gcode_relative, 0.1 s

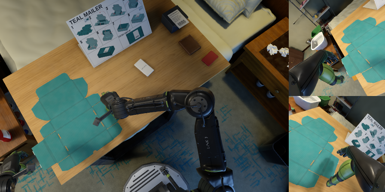R 560 -81 151, -9 7 -99, 100 1 -8, 96, tips 15 -10 124, 21 104 125, 4 105 125, -12 105 122, -28 103 103. L 546 336 184, -9 -3 -100, -100 0 9, 59, tips 16 -14 125, 21 -86 126, 4 -90 125, -12 -90 122, -28 -92 108. Base. Camera 264 -67 1125, 25 -18 -95, -58 -81 1

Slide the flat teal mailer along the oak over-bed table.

T1 G91 G1 X18.3 Y-4.3 Z-15.4 A0.4 B0.8 C0.3 S96.0
T2 G91 G1 X16.6 Y-4.2 Z-15.7 A-0.1 B0.7 C-0.1 S63.7
T2 M100 (thumb) -0.7 12.2 0.8
T2 M100 (index) 0.0 -5.3 -0.2
